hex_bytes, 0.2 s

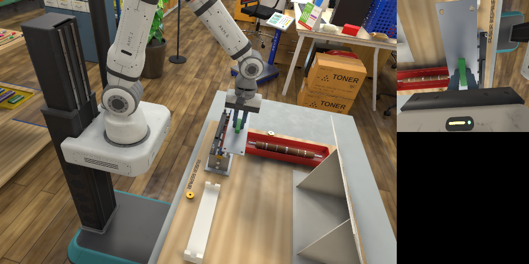R 181 556 741, 1 100 0, -97 1 23, 16. Base. Camera 733, 5 63 78, 100 -7 0

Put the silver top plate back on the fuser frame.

6AF93B838800800800FFF800800800
